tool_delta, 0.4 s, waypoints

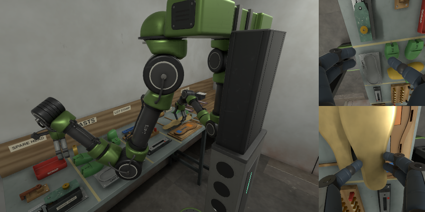R 153 585 1157, 0 100 0, 70 0 -71, 38, tips 0 -27 144, 12 29 147, -12 29 146. L -419 435 558, 0 100 1, -53 0 85, 56, tips 0 37 135, 12 -36 136, -12 -36 136. Base. Camera 1504, -1 37 93, 100 2 0

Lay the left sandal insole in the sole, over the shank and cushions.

R501544544499500500485t500515495i500487497m500488497 L500501500500500500501t500500500i500500500m500500500 B500501500
